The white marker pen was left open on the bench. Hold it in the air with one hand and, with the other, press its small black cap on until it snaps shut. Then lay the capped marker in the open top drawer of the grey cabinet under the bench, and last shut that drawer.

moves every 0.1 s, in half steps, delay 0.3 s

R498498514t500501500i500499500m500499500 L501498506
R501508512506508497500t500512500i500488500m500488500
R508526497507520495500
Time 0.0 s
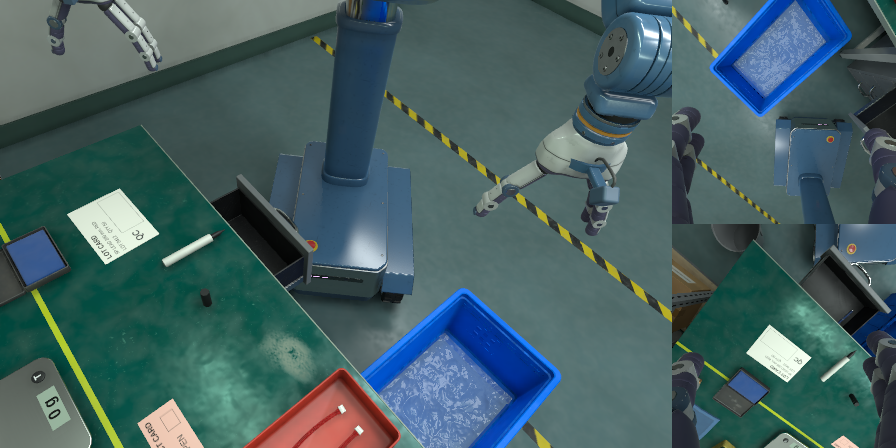C551 R423605417498600503600502493126t500425646i512574647m488574647e414521497 L581609350500600500400500509126t500575645i512426647m488426647e588519430

R521550474509530495500t500511499i500489499m500489499
R535568458508538497500t500507499i500490499m500490499
R545580443506544499500t500506500i500489500m500489500
R552584438502544502500t500506500i500488500m500488500
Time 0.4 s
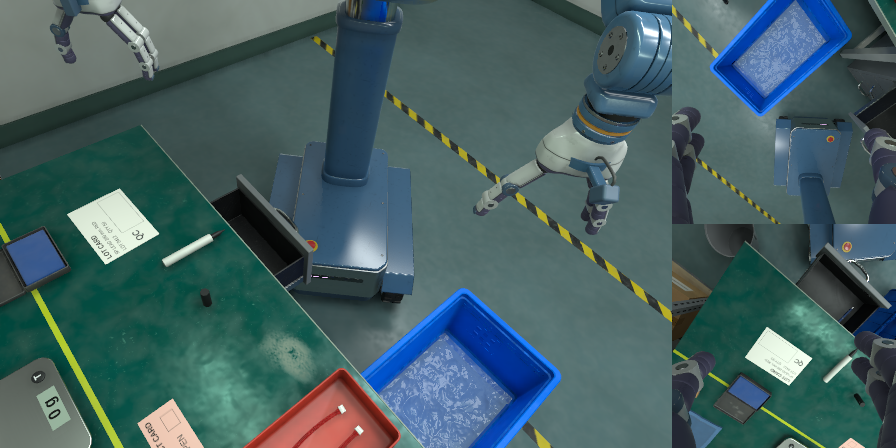C551 R425610415502600508598500481108t500437646i512561647m488561647e419516488 L581609349500600500400500509126t500575645i512426647m488426647e588519429

R556584436498542504500t500506500i500488500m500488500
R558582436496540503500t500507500i500488500m500488500
R560582437493538505500t500508500i500488500m500488500
R560582435491534505500t500509500i500488500m500488500
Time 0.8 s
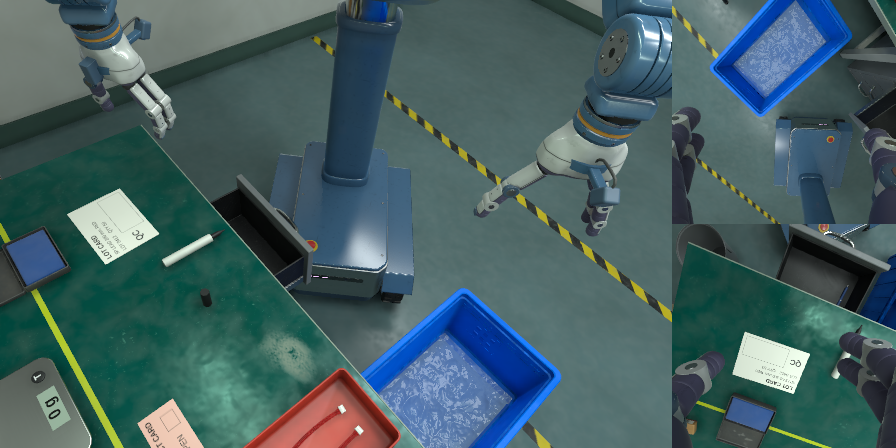C551 R436628401503599511588502452087t500444646i512548647m488548647e438515460 L581609349500600500400500509126t500575645i512426647m488426647e588519429

R560580437489530505500t500509500i500488500m500488500
R559576441487526505500t500509500i500488500m500488500
R552564452488520503500t500509500i500489500m500489500
R540548465490514501500t500511500i500495500m500495500
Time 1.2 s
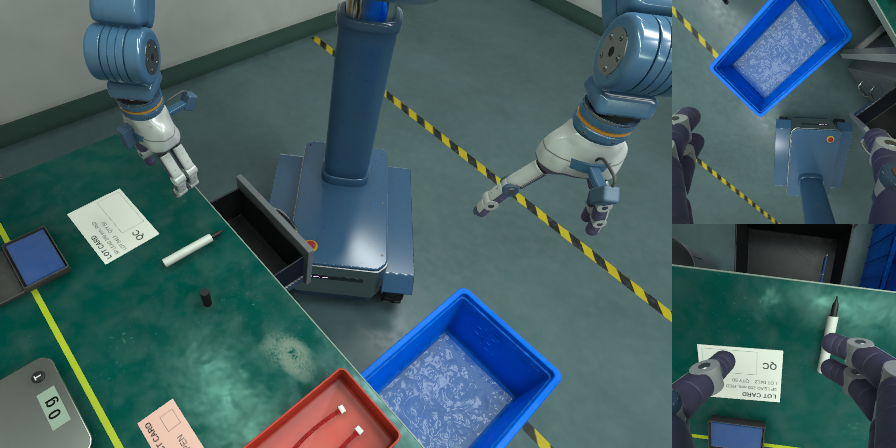C551 R449646386501600506573504432064t500454646i512535647m488535647e455525440 L581609349500600500400500509126t500575645i512426647m488426647e588519429

R523526479492508499500t500512500i500496500m500496500
R509508493496504500500t500512500
Rt500503499i500495499m500495499
Rt500511496i500489497m500489497
